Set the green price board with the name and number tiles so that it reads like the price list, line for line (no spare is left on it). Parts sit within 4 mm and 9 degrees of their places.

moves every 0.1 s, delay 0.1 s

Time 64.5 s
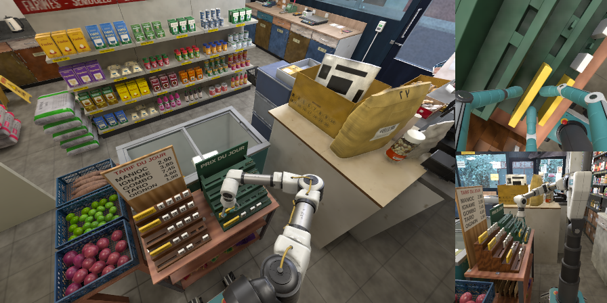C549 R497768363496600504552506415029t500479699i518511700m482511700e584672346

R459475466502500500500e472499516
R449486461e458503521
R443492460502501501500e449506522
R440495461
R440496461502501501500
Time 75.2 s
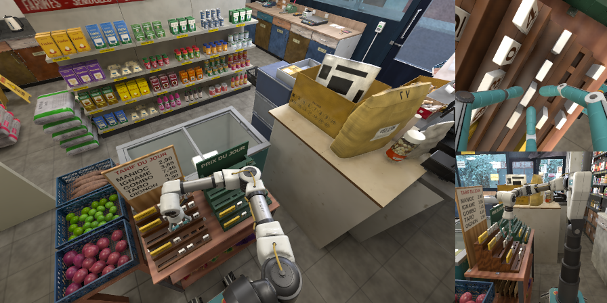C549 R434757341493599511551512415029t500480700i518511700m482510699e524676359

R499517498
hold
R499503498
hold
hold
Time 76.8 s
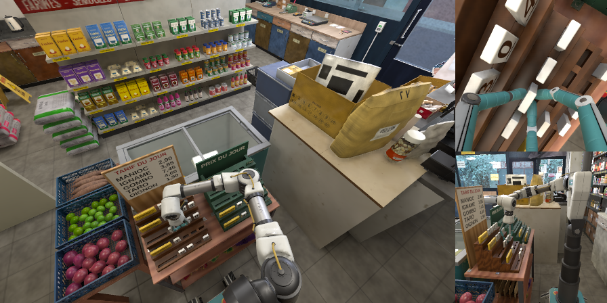C549 R433763341493599511551513415010t500486700i508506701m492506701e523680358

hold
R500491499e502492502
R500482498
R502467496
R505455493
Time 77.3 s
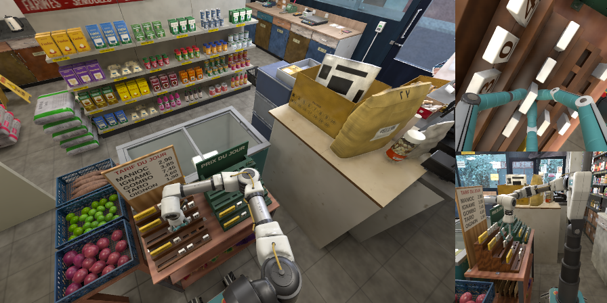C549 R433761340493599511551513415010t500487700i508507701m492507701e523678358

R511444489
R519439487
R529439494499500499500
R538445504
R549464516
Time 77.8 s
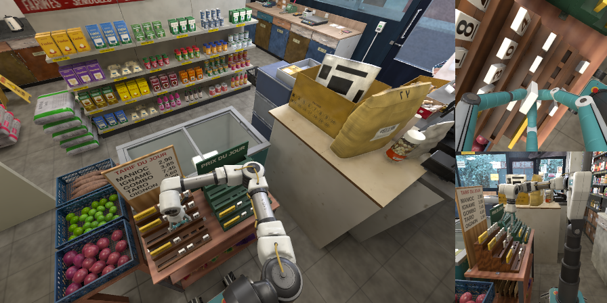C549 R439741338492599511551513415010t500487700i508507701m492507701e527668360

R558484523499500499500
R564500526
R567508527499500499500
R567511527499500499500e576501484
R567513527499500498500e576500480
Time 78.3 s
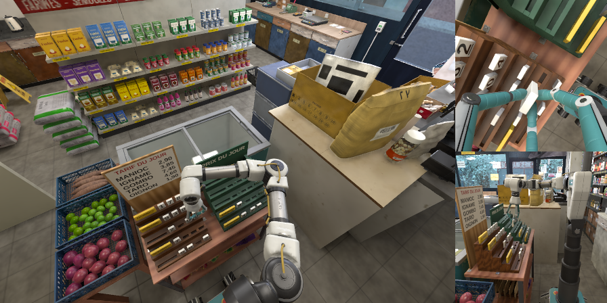C549 R463734347493599509551511415010t500487700i508507701m492507701e558665359

R567513527e574500475
R567513528499500498500e572500471
R567513528e567498468
R568513528
R567513527499500499500
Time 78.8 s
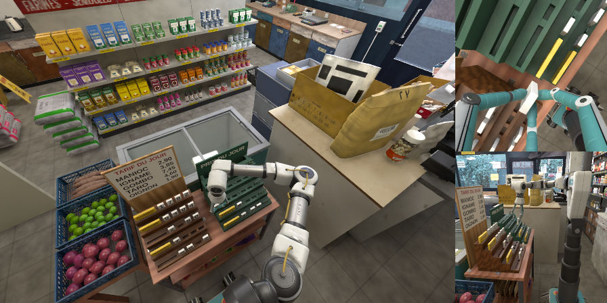C549 R489740359495600508551509415010t500487700i508507701m492507701e584665348

R568512527
R567513527
R567513528
R566517527499500499500
R562522527
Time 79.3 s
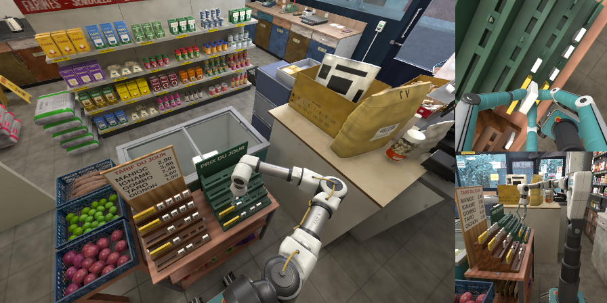C549 R516746371495600506552508415010t500487700i508507701m492507701e603663333

R548530528
R531537530
R515541525
R505540519
R501534510
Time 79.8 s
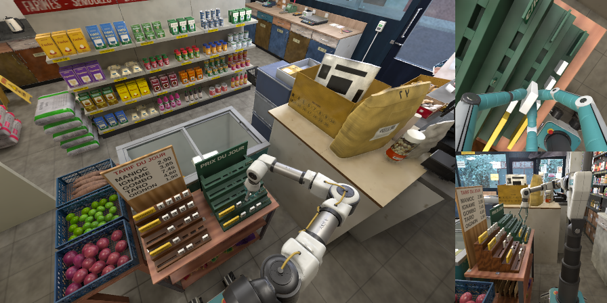C549 R530757381496600505552507415010t500487700i508507701m492507701e606664330

R500527503
R500516500
hold
hold
hold
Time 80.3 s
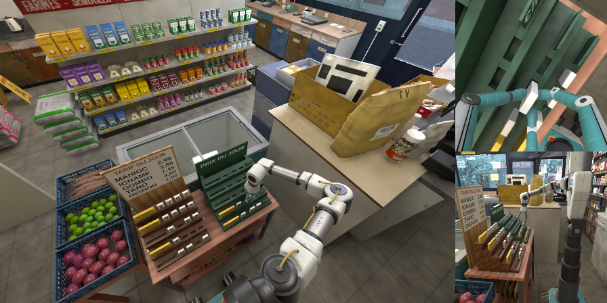C549 R531768384496600505552507415010t500487700i508507701m492507701e603667332

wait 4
R499498499
hold
hold
R499500499498500499500
R499501500496499499500
R499502500496499499500
R499503500
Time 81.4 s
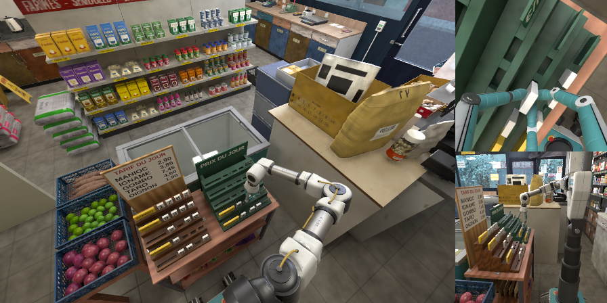C549 R531768384497600503552505415010t500487700i508507701m492507701e602667333

R500503499
R500503498
R500503498
R500504498e498499502
R500505499
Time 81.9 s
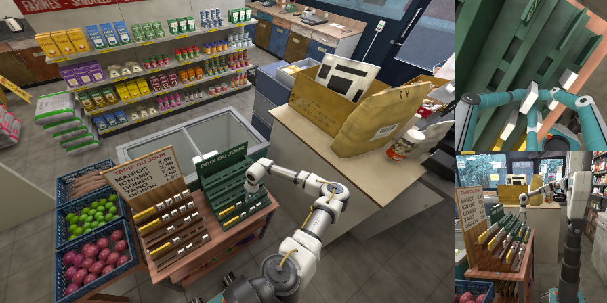C549 R531770384497600502552503415010t500487700i508507701m492507701e601668333

R499506499
R499507499
R499507498
R500505498
hold
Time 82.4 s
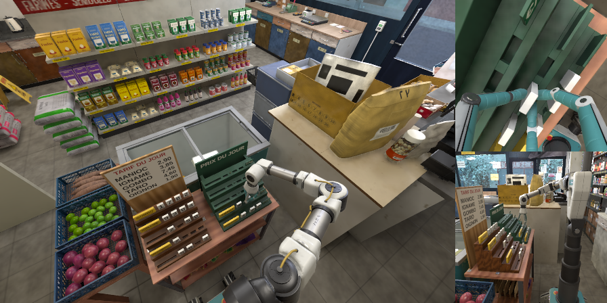C549 R531773384497600502552503415010t500487700i508507701m492507701e601668334

hold
hold
hold
Rt500501500i500499499m501499499
Rt500501500i500500501m500500501
Rt500499500i501500500m499500500
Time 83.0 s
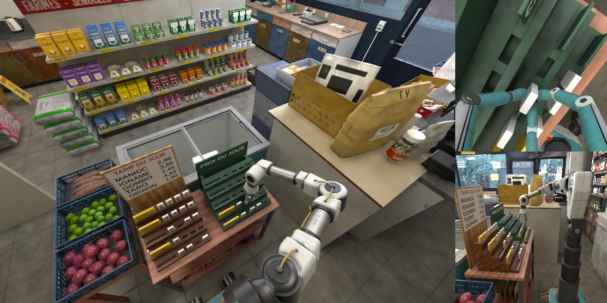C549 R531774384497600502552503415012t500486700i509508701m491507701e601668334

Rt500499500i501500500m499500500
Rt500498499i502500499m498500499
Rt500498499i502501499m497501499
Rt500492499i508503499m492504499
R499497499t500493500i508503499m492503499
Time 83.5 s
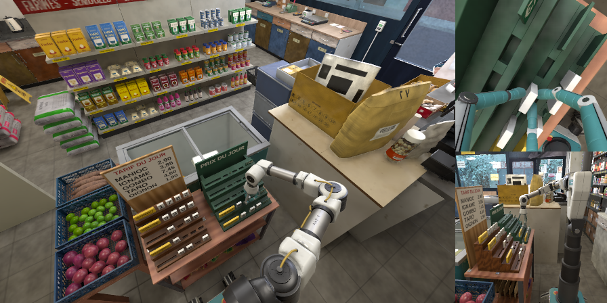C549 R531774384497600502552503415016t500484700i510509701m489508701e601668334

R499488499t500497500i506501499m495501499
R498477498t500498501i502500500
R491465493
R482458487t500501500
R466460479501500500500
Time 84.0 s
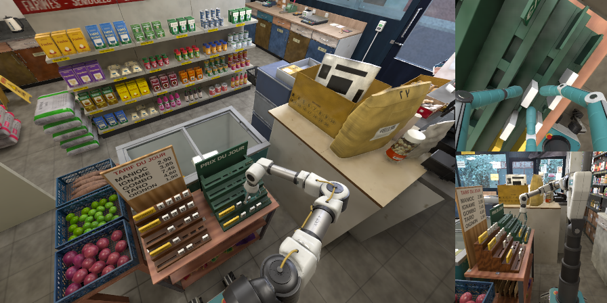C549 R530769383497600502552503415030t500478700i518511700m482511700e602667333

R452469473502501500500m501500500
R441477470502501501500
R436484470502501501500e470502525
R433486471502500501500e464504528
R432487472502500501500e460504529
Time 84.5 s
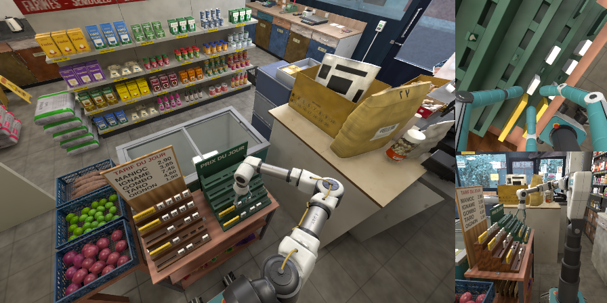C549 R510756373496600504552506414029t500479700i518511700m483511700e592667341

R432488472502500501500
R431488472503500501500
R432488472503501501500
R431488472
R431489474502500501500e441503523
